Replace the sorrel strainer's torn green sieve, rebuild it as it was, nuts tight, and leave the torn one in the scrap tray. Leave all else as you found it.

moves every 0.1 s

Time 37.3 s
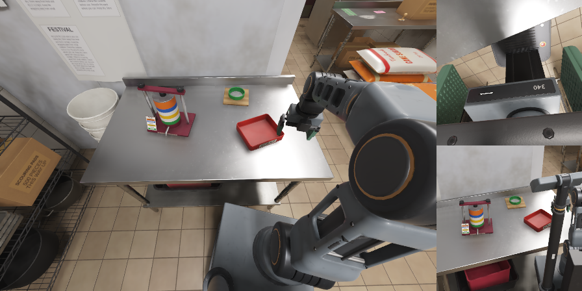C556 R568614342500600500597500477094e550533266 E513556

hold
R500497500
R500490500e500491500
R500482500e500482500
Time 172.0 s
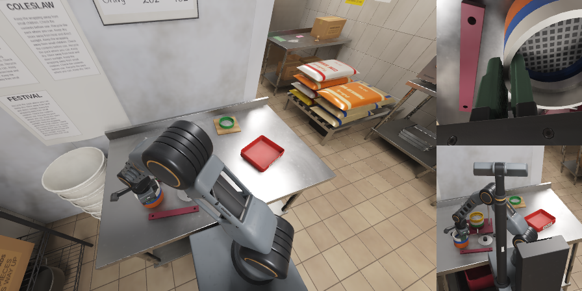C548 R428665323500600500443500582008e482555296 E482548

hold
hold
hold
R500501500500500500518
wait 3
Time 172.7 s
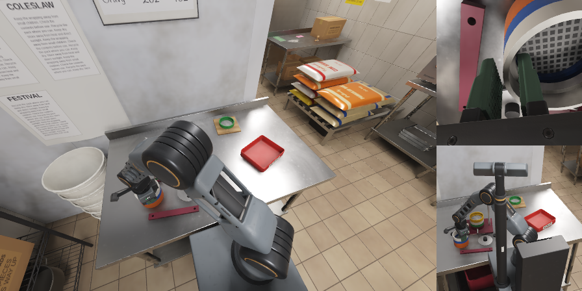C548 R428665323500600500443500582019e482555296 E482548

hold
hold
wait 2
R500492500
R501485501
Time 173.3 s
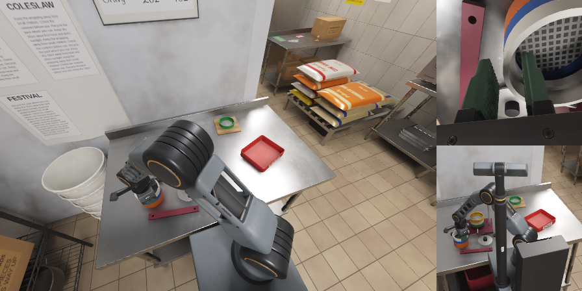C548 R429663323500600500443500582026e482555295 E482548

R503481506500502500500
R505481512500505500500
R507484519500507500500
R510489524500508500500
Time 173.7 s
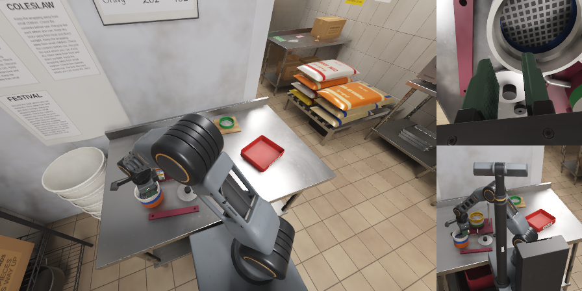C548 R431656329500600500450500587026e487552296 E482548

R514489534500510500500
R517488544500512500500
R520488549500514500500
R520489550500515500500
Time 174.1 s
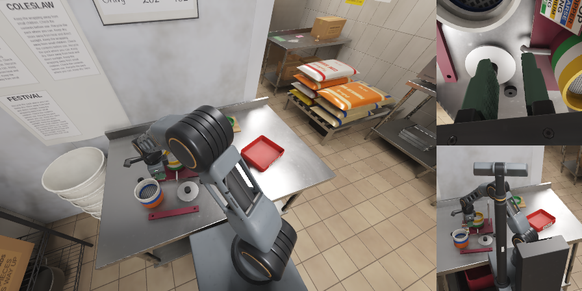C548 R439651348500600500467500595026e491552302 E482548

R520490549500515500500
R518493544500513499500
R513498532501509499500
R508501520501506500500
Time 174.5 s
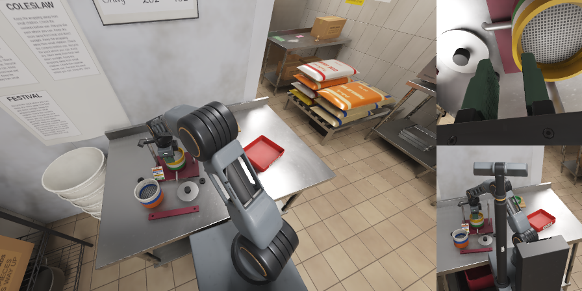C548 R446649364500600500484500599026e494554310 E482548

R504502508
hold
R500500500
hold
R500500500
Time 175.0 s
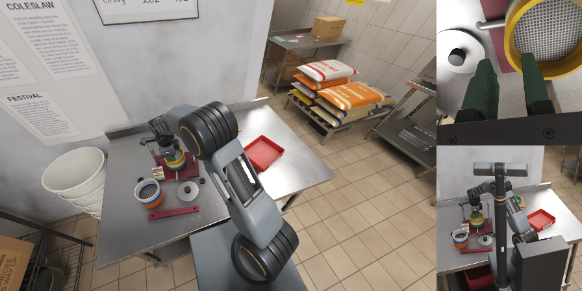C548 R446649365500600500485500599026e494555311 E482548

R500506500
R500513500
R500519500
R500522500
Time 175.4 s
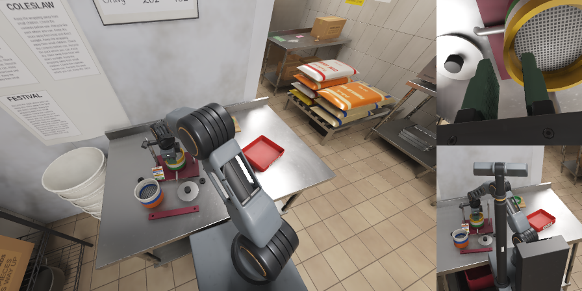C548 R446655365500600500485500599026e493557313 E482548

R500519500
R500514500
R500507500
hold
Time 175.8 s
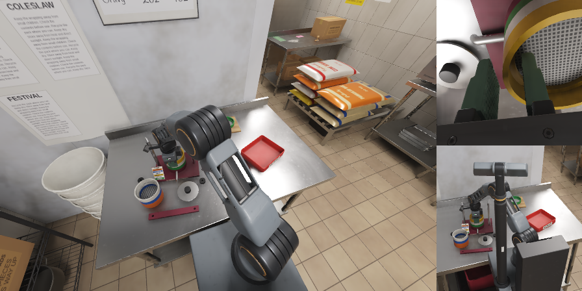C548 R446660365500600500485500599026e491560314 E482548

hold
R501500500500500500474
hold
hold
hold
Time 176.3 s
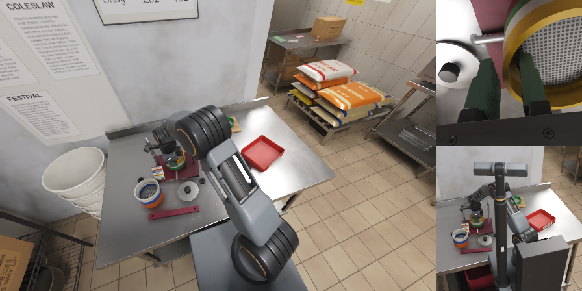C548 R446660365500600500485500599018e491560315 E482548

hold
hold
hold
hold
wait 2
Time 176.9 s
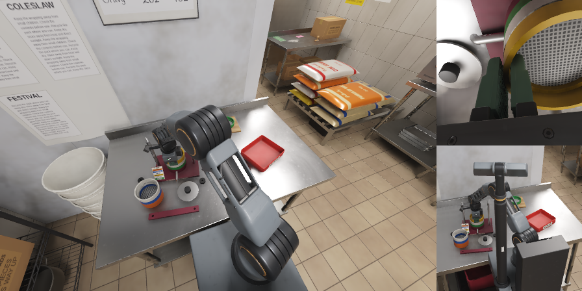C548 R446660365500600500485500599008e491560315 E482548

R500495500
R500491500
R499486498
R498484495500498500500
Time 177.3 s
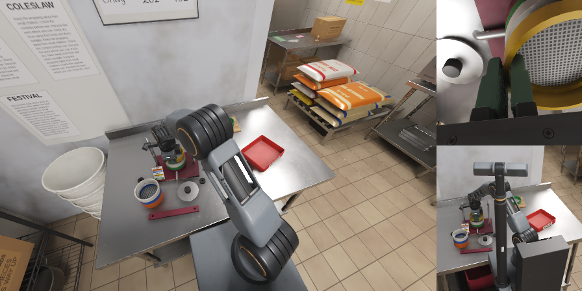C548 R446656365500600500485500599008e492558313 E482548

R493486484500495500500
R488490472500491500500
R485493463500489500500
R484495461500488500500
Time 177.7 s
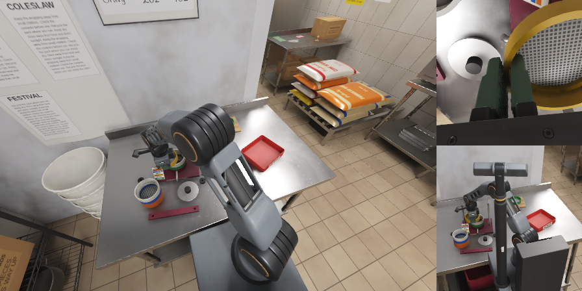C548 R441652353500600501471500596008e492554307 E482548

R484497460500488500500
R484499460499488500500
R482501457499487500500
R481503454500487500500
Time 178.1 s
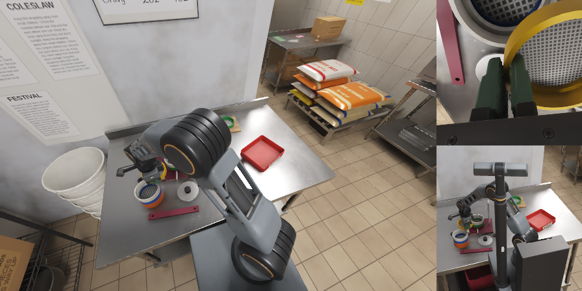C548 R433652334500600500454500589008e490551299 E482548

R483505458500488500500
R488507468500490500500
R493509483
R497509494500498500500
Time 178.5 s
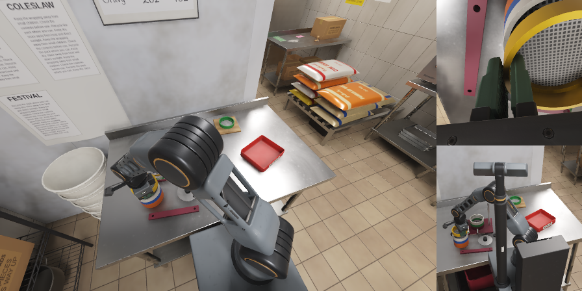C548 R428655323500600501444500583008e487551293 E482548

R500506499
hold
hold
hold
R500503500
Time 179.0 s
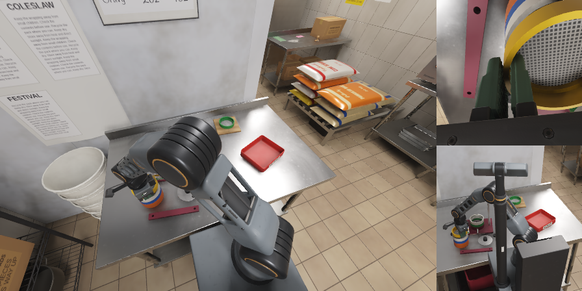C548 R429656323500600501443500582008e486551293 E482548

R500507500
R500509500
R500507501
R500504500
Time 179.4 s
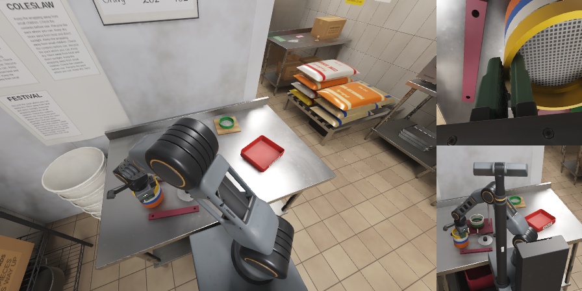C548 R429659323501600500443500582008e484553294 E482548

hold
hold
hold
R500501500499500500518
hold
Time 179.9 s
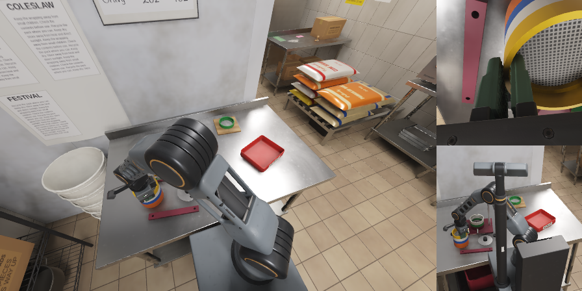C548 R428660323500600500443500582008e484553294 E482548

R501501501500500500500
hold
R500500500
hold
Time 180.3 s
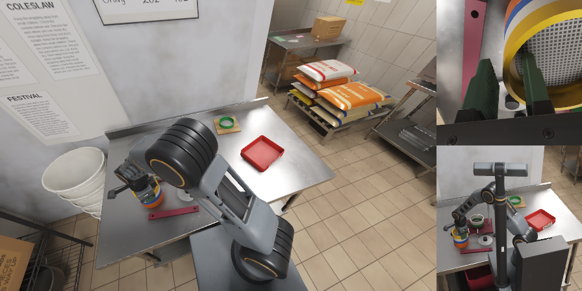C548 R429660323500600500443500582026e484553294 E482548

hold
hold
R500494500
R500488501
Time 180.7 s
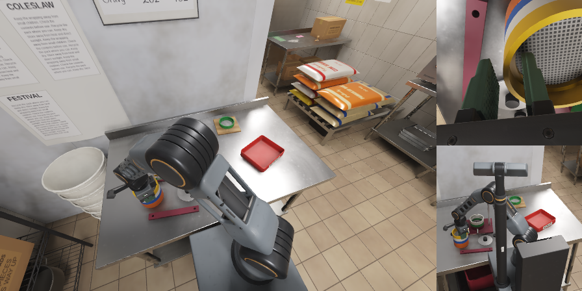C548 R428658323500600500443500582026e485553294 E482548

R501486502
R503486506500502500500
R507488517500506500500
R511491528500509500500
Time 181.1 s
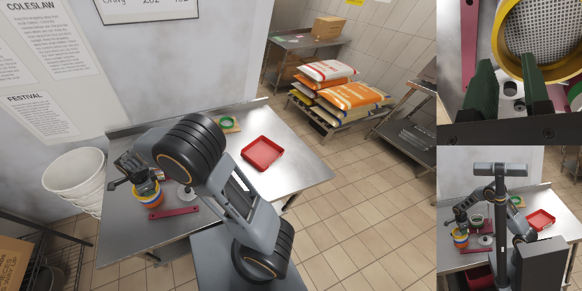C548 R431653328500600500448500586026e488551295 E482548

R514494536500510500500
R516496539500511500500
R515498535500511500500
R513499532500510500500
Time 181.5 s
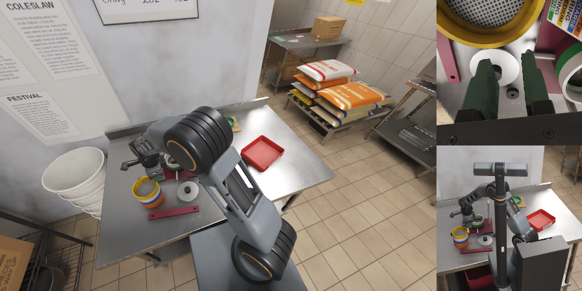C548 R436651342500600500461500592026e491551301 E482548

R514501535500510500500
R516502540501511500500
R517504541501512500500
R515505536500511500500
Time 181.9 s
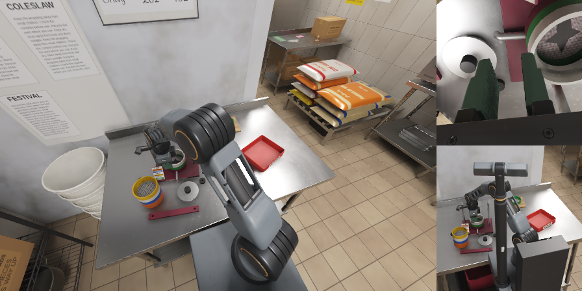C548 R444653360500600500479500598026e492554308 E482548

R510506525500508500500
R506506514500505499500
R503503506
R501501502
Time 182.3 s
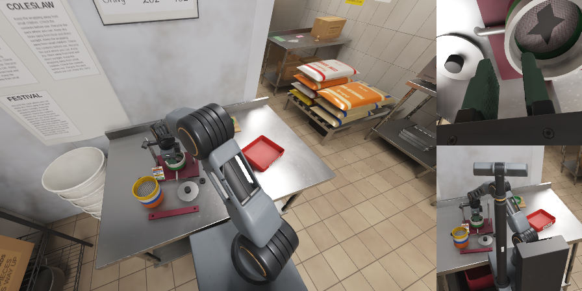C548 R446654366500600500485501599026e492557313 E482548

hold
hold
R500506500
R500513500
R501519500
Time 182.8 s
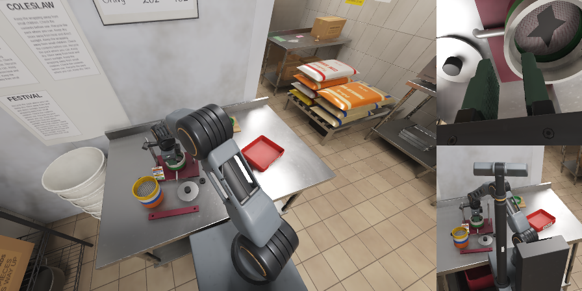C548 R446657366501600500485500599026e492559314 E482548

R501521500
R501519500
R500515500
R500508500
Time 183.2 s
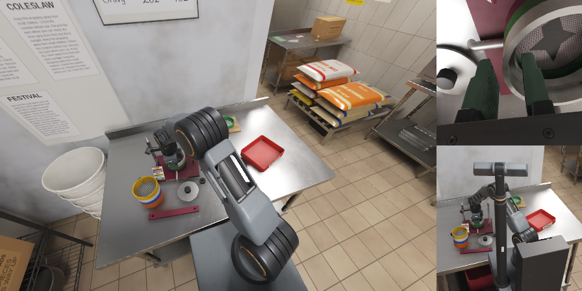C548 R446665366501600500485501599026e490562316 E482548

hold
hold
R500499500501500500474
hold
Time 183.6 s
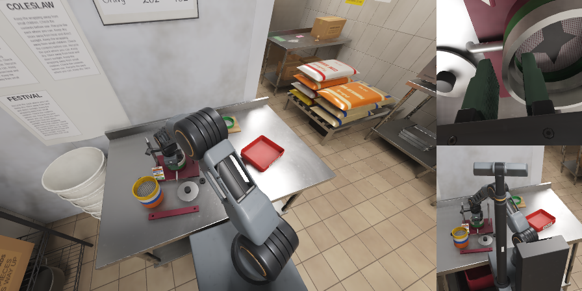C548 R446666366500600500485500599026e489562316 E482548

hold
hold
hold
hold
